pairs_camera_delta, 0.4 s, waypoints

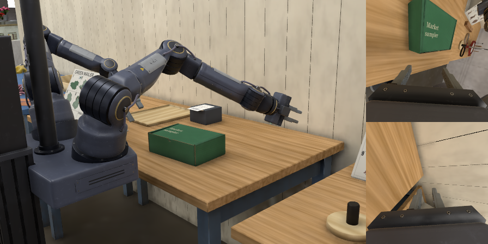R 420 -21 1482, 83 27 49, 34 -94 -7, 26. L -186 -37 1556, 53 80 -30, 47 -56 -68, 80. Base. Camera 531, -4 -96 -27

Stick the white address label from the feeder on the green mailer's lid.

R: position x=+2 y=+0 z=+0 rotation rx=-0.3 ry=-0.1 rz=+0.2 | L: position x=+1 y=+0 z=-1 rotation rx=+0.1 ry=+0.1 rz=+0.0 | base forward=-2 left=+15 turn_left=+0.5
